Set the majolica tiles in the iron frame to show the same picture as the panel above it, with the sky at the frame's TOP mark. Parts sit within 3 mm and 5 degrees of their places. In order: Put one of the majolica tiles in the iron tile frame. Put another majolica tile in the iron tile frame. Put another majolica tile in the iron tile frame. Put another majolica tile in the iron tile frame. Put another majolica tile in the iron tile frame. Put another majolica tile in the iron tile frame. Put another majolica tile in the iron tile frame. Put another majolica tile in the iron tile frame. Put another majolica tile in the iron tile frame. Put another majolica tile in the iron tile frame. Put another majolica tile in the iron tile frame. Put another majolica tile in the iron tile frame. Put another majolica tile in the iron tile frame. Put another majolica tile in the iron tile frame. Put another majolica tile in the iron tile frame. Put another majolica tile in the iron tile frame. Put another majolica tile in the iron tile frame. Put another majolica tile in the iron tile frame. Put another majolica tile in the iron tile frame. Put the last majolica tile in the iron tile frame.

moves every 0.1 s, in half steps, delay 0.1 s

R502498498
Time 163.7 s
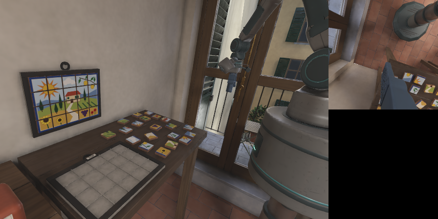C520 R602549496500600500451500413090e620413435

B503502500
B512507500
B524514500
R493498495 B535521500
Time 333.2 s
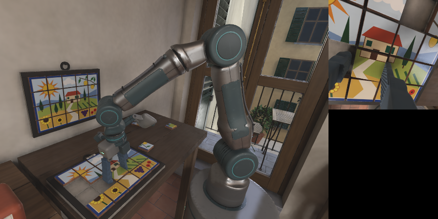C520 R472609380512597519552478582061e541492378

R502496502
hold
hold
hold
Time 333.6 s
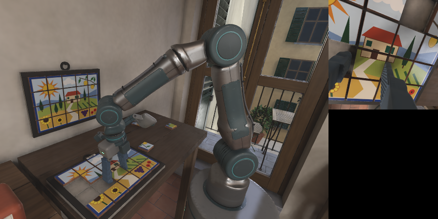C520 R472609380512598519552478583061e542492378

hold
R505498503
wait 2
R502496500
hold
R502494500
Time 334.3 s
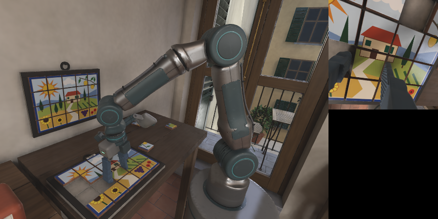C520 R472609380512598519552478583061e542492378

R502474502
R502456502
R505456507498506500500
R507470517498514500500
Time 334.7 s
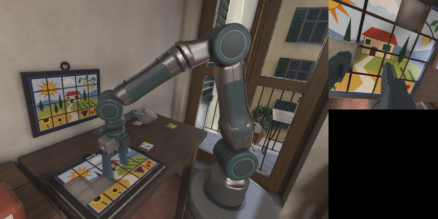C520 R472604380512598519552478582061e544491379

R508482539498524502500
R512490561498530502500
R517496584496536503500
R518498600496536503500
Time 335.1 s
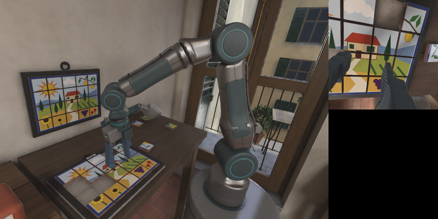C520 R474601389513598515566480572061e547490382

R515500609498536502500
R516502611500536502500
R516502611501536504500
R516502611499536504500
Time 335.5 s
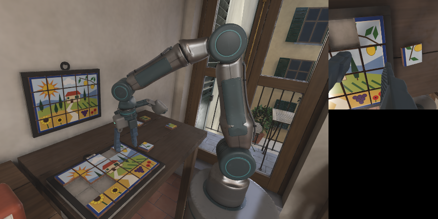C520 R477601411515599509583483553061e548490388

R513502609501536504500
R513502609501536504500
R513502609501536504500
R513502609501536504500
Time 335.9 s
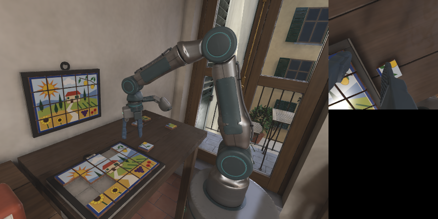C520 R479602434513599504594486530061e546491396

R511502608503536504500
R509502608503536504500
R509502608503534504500
R509504608501536504500
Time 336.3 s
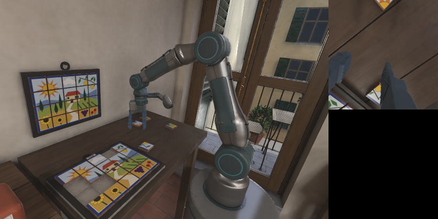C520 R481603456511599500599489505061e543494406

R509502608501536504500
R509502608503536504500
R507502607503534504500
R506504605503536504500
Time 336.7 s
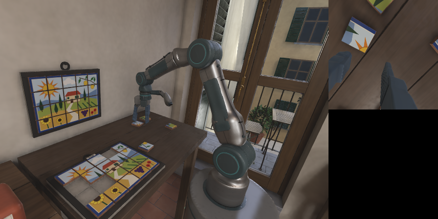C520 R483604478508600498598491480061e540499418

R506504603503536504500
R505506597505536503500
R504508581505536503500
R502510561505534503500
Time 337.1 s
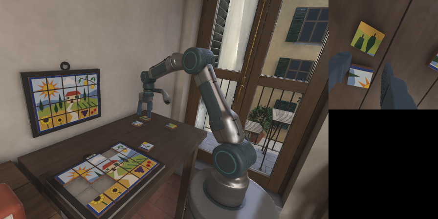C520 R484605499505600497589494455061e537507431

R501510538502526502500
R500508520502516502500
R500506508502508502500
R500500502502504502500
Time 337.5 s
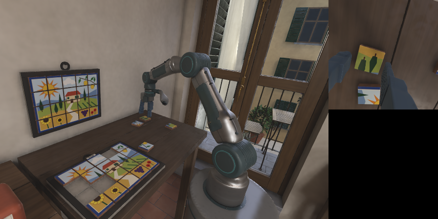C520 R484608507504600497581495441061e536512437

hold
hold
R500498498
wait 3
R501496496
R498496492
hold
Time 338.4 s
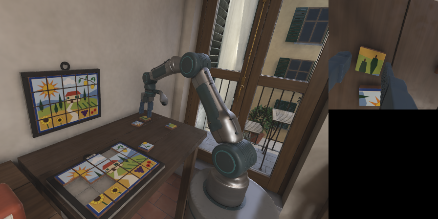C520 R484608508503600498580496440061e536512437

hold
hold
R502512500
R502526500
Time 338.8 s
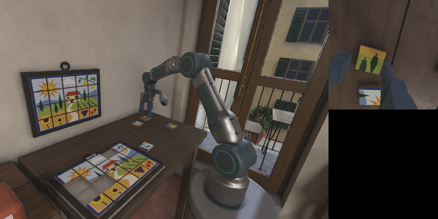C520 R484608507503600498580496440061e536512437

R502530498
R502522498
R502512498
hold
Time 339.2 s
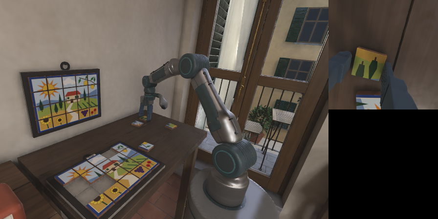C520 R484614507503600498580496440061e535513438

hold
R499496496500502500490
hold
hold
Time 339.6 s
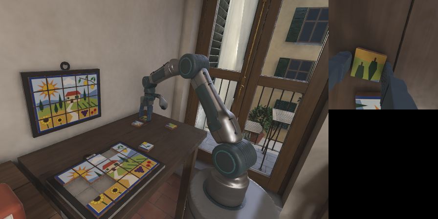C520 R484614507503600498579496439056e535513439

hold
R502492498
R502470498500500500495
R502448498
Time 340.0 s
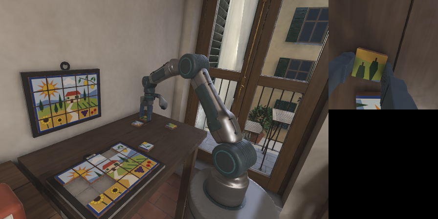C520 R484614507503600497579496439054e535513439

R498450490502504500500
R496470478502512500500
R492486457500520500500
R491490434500524502500
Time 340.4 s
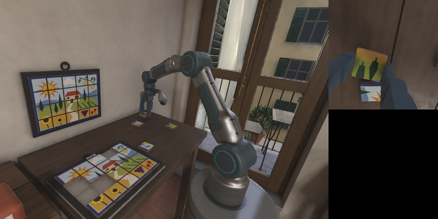C520 R483606505503600498576496435054e536511436

R486492409500526502500
R485492391500528502500
R481494383500528502500
R481496383500526502500
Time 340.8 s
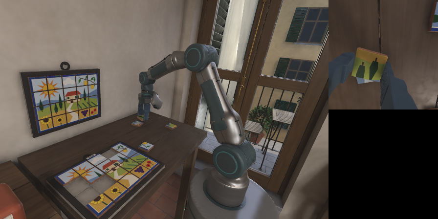C520 R480605486502600499562498422054e538503425

R482496385500526500500
R482496385500528500500
R482496385500528502500
R484496385498526502500
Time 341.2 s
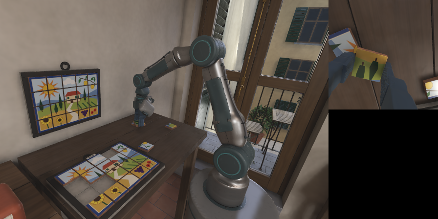C520 R476605463501600500545499411054e541497413

R482496387498526502500
R482496387500528500500
R480496388500528500500
R480496388500526502500
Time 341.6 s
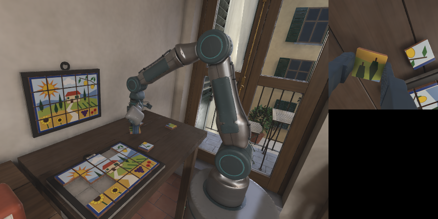C520 R472605440501600501527501404054e544493402

R482496389500526502500
R482496389500528502500
R480496390500528502500
R480498390500526500500
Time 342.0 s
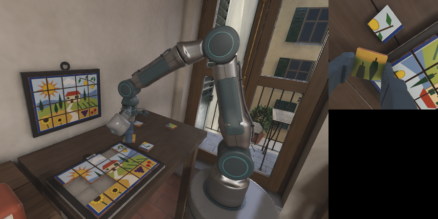C520 R468605417500600502508502400054e546491393

R481496392500526500500
R481496392498528500500
R481496392498528502500
R481496392500526502500
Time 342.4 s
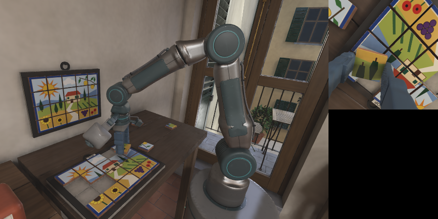C520 R464605395500600503488503401054e545491387

R481496392500526500500
R481496394500526500500
R480498398500528500500
R481500402500528500500
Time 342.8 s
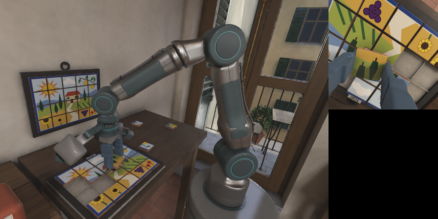C520 R460604373501600504469504405054e542492380

R484502418500528500500
R488502437500526500500
R492504461500520500500
R495504476500514502500
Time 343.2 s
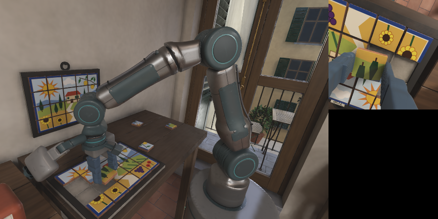C520 R457605357502600505451505413054e537495374

R498502490500508502500
R499498496500504500500
R500498500
hold
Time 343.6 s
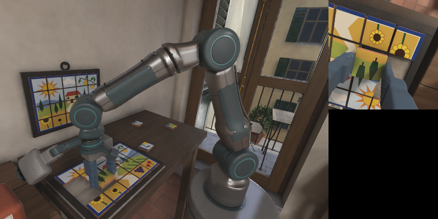C520 R456606355502600505447505415054e535496372

hold
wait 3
R505496503
hold
R505496503
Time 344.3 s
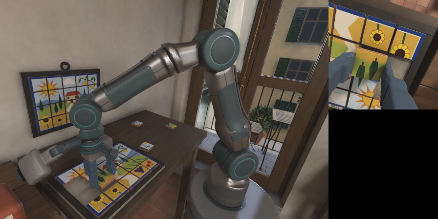C520 R456606355502600505447505415054e535496372

hold
R502498502
hold
R502508502500502502500
R502518502
R502520502502500502500
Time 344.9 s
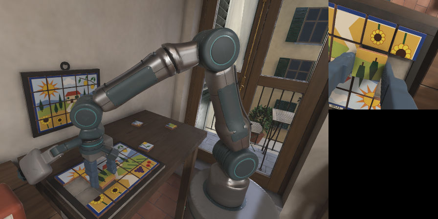C520 R456607355502600505447505416054e535496373

R502514502
R502508500
R502506500
hold
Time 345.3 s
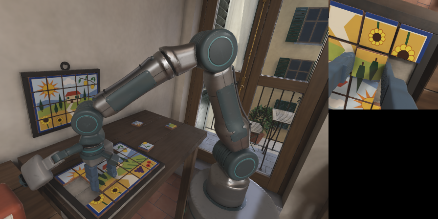C520 R456611356501600506446506416054e534496372

hold
hold
R502498500498500500510
R502498500500500500506
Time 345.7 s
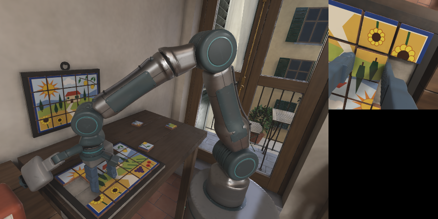C520 R456611355501600506446506416054e533497372

hold
hold
hold
hold
R502474500
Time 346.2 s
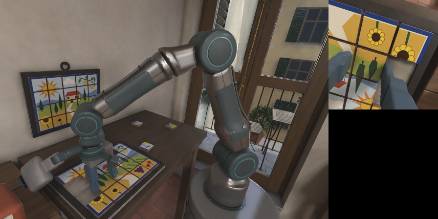C520 R456611355502600506447506416060e533497372

R502454500
R505452505498498502500
R509470515496498503500
R517482535496498503500
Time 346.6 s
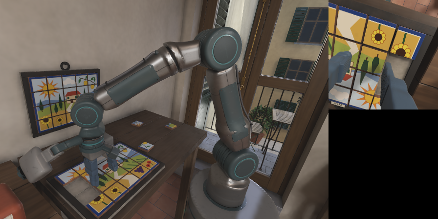C520 R457604356501600505447505415060e536495373

R527488556496498501500
R537494576496496501500
R544498591
R548502599498496500500
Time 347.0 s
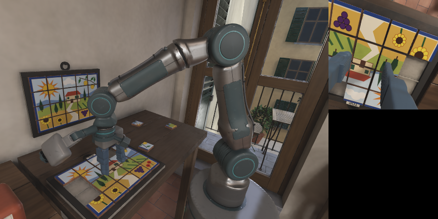C520 R462603368500600502449502414060e543492378

R546502601498496502500
R546502601
R546500601498498500500
R546502599498498500500
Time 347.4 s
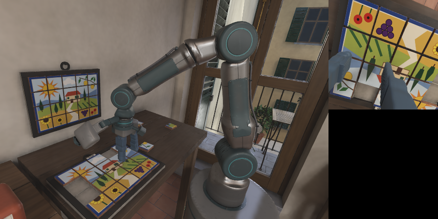C520 R471604388498600500451499413060e552489384

R546504599498498500500
R546504597500496500500
R545506593500496500500
R538508578498498500500
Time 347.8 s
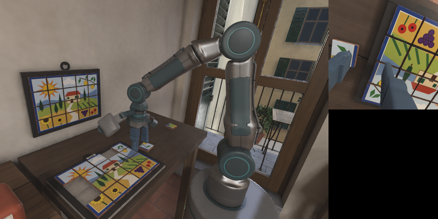C520 R480605408498600498453497412060e557488388

R530510561498498500500
R518510539
R512510522500498502500
R506506511
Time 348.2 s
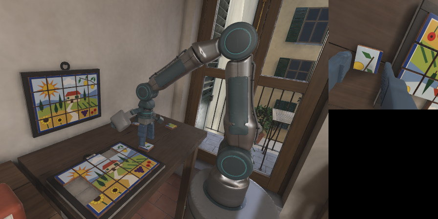C520 R485607420497600496454495411060e558488391

R505502505500498500500
hold
hold
hold
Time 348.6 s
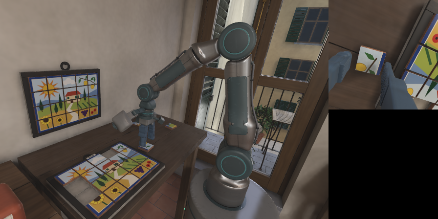C520 R486608421497600495455495411060e558488392

hold
hold
hold
R500498498
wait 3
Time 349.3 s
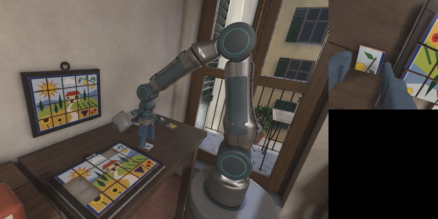C520 R486608421497600496455495411060e557488392

R502512500
R502526500
R502532500
R502524500
R504512499
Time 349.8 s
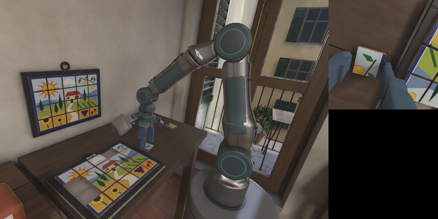C520 R485613421497600495455495411060e555489393

R502502500500500500490
hold
hold
hold
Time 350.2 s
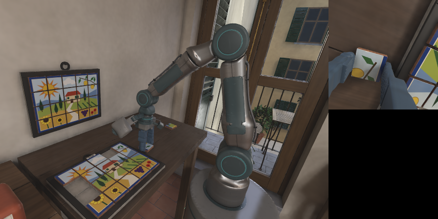C520 R486614421497600495455495411055e554489394

R502494500
R502470500500500502495
R500448500
R495452497500506500500
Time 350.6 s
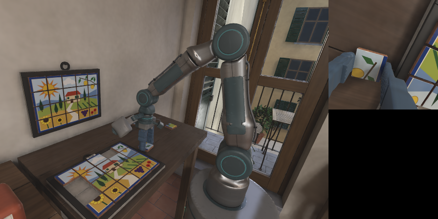C520 R485613421497600495455494411054e555489393

R486472492502514498500
R466486484502526498500
R453490479502540500500
R444492476502554500500
